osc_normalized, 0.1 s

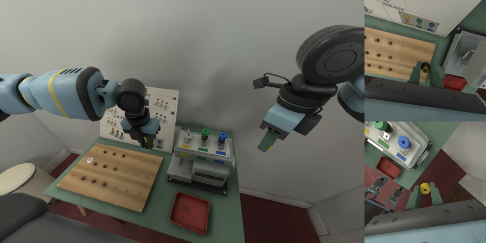R 449 -151 251, 0 -1 -100, 77 -63 0, 25. L 451 213 136, 0 0 -100, 0 -100 0, 21. Base. Head 13 41. Camera 204 19 504, 73 17 -66, 23 -97 0

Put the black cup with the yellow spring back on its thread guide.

[0.000, 0.000, 0.000, 0.000, 0.000, 0.000, 0.66, 0.030, -0.080, 0.090, 0.000, 0.000, 0.000, 0.66, 0.000, 0.000, 0.000, 0.000, 0.000]
